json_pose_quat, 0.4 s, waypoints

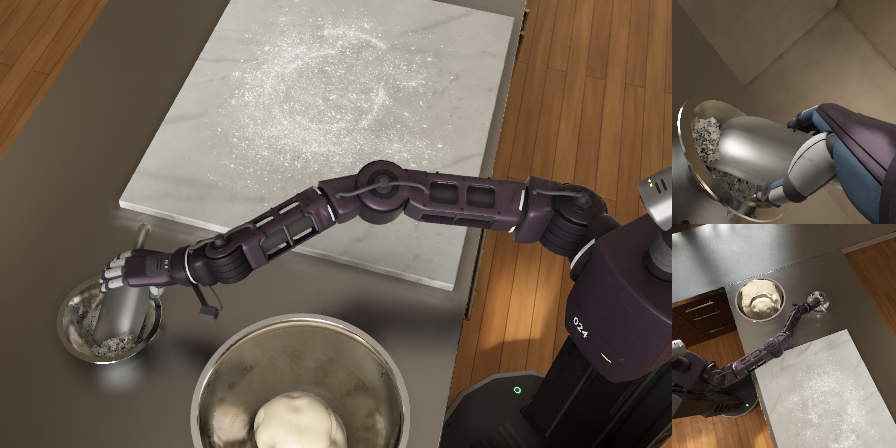R 735 -452 78, 41 -34 -85, 78 -35 52, 59, tips 13 3 104, 17 77 105, 3 72 105, -10 70 102, -23 72 92. Camera 816 290 1229, -32 -49 -81, -86 50 4
{"arm": {"position": [0.735, -0.452, 0.078], "rotation": [0.264, 0.815, 0.508, 0.089], "gripper": 0.059, "thumb": [0.013, 0.003, 0.104], "index": [0.017, 0.077, 0.105], "middle": [0.003, 0.072, 0.105], "ring": [-0.010, 0.070, 0.102], "little": [-0.023, 0.072, 0.092]}}

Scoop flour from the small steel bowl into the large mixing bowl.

{"arm": {"position": [0.738, -0.447, 0.078], "rotation": [0.209, 0.834, 0.483, 0.168], "gripper": 0.045, "thumb": [0.014, 0.045, 0.095], "index": [0.017, 0.048, 0.102], "middle": [0.004, 0.060, 0.103], "ring": [-0.010, 0.064, 0.102]}}
